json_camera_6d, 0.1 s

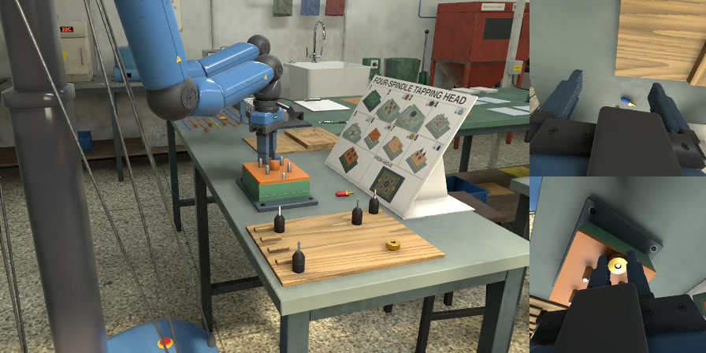R 5 -52 1166, 0 94 33, 50 -29 82, 26. L -20 -187 1443, 0 94 33, 98 -7 20, 94. Base. Camera 415, 0 -94 -33
{"right": {"position": [0.005, -0.052, 1.166], "rotation": [-0.866, -0.165, 0.472, 0.500, -0.286, 0.818], "gripper": 0.026}, "left": {"position": [-0.020, -0.187, 1.443], "rotation": [-0.211, -0.323, 0.923, 0.978, -0.068, 0.199], "gripper": 0.094}, "base": [0.000, 0.000, 0.000]}

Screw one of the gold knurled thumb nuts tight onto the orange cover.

{"right": {"position": [0.005, -0.052, 1.167], "rotation": [-0.559, -0.274, 0.782, 0.829, -0.185, 0.528], "gripper": 0.000}, "left": {"position": [-0.020, -0.187, 1.444], "rotation": [-0.211, -0.323, 0.923, 0.978, -0.068, 0.199], "gripper": 0.094}, "base": [0.000, 0.000, 0.000]}
